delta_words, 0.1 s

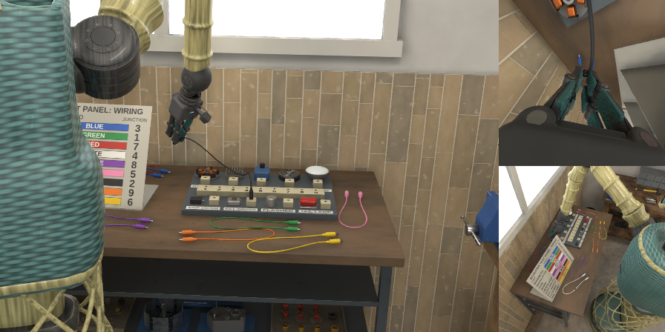R -214 616 1930, -31 86 41, -71 8 -70, 10. Base. Camera 775, 1 35 94, 100 -2 0

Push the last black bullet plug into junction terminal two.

R right 30 up 15 near 26 tipnear 8 cw 8 tipright 9 close 10 B500500499
